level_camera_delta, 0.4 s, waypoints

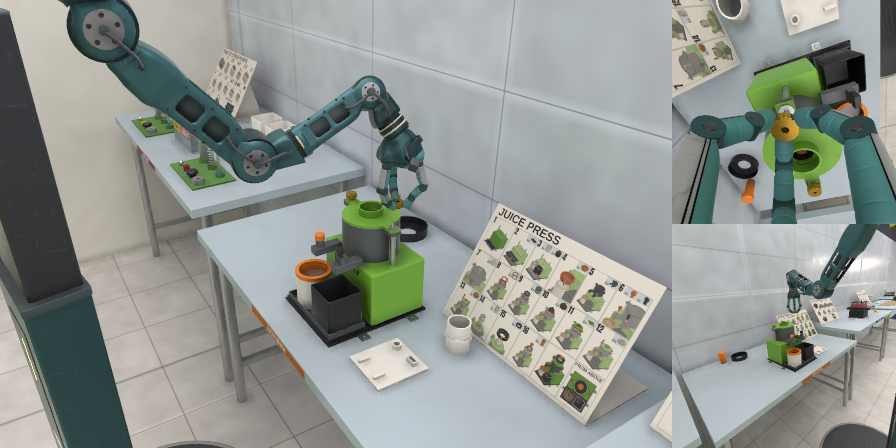R 123 536 1120, 0 100 0, -95 0 31, 20, tips 0 -17 151, 16 9 151, -16 9 151. Base. Camera 860, -1 46 89, 100 2 0

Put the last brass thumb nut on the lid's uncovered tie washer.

R500520500500500500485t500514493i486486490m514485490
